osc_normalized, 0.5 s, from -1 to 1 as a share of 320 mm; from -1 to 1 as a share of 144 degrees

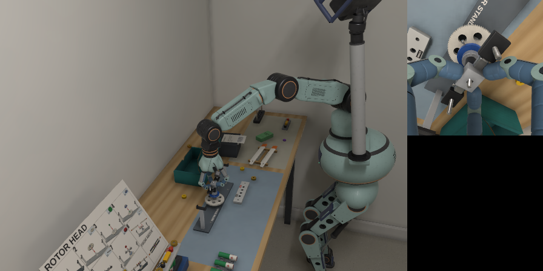R 442 503 102, 0 -1 -100, 100 8 0, 25, tips 0 -23 131, 17 9 132, -18 9 131. Base. Camera -10 1701 1040, 32 -81 -48, -94 -34 -6

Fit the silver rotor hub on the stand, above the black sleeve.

[0.000, 0.000, -0.004, 0.000, 0.000, 0.000, 0.86, 0.000, 0.000, 0.000, 0.000, -0.003, -0.001, 0.000, 0.000, 0.000, 0.000, 0.000, 0.000]
